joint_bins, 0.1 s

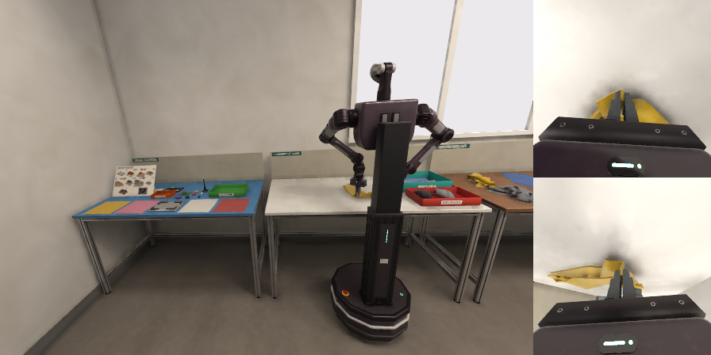R joints 47 54 -123 100 11 -3 31, 294 -109 868, 24 64 -73, -97 21 -13, 3. L joints 66 11 -126 93 -48 -25 130, 288 27 863, 1 -3 -100, 64 77 -2, 5. Torso joints 945. Base. Camera -1311 560 1512, 95 10 -29, 9 -99 -6

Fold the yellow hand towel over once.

128 128 128 128 128 128 128 0 128 128 128 128 128 128 128 1 128 128 128 128
